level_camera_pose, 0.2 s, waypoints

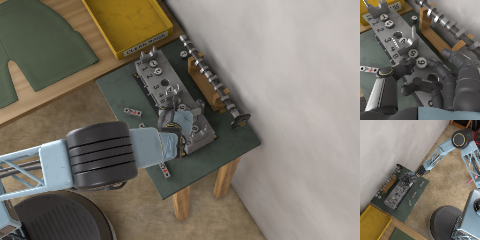R -13 1323 607, 13 67 73, 99 -1 -17, 24, tips 0 -21 176, 30 60 178, 0 26 180, -30 -25 119. Base. Camera 2252, -1 92 39, 100 1 0
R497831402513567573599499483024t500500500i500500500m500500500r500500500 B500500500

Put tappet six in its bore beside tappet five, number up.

R497831402513567573599499483042t500487497i500485500m500506500
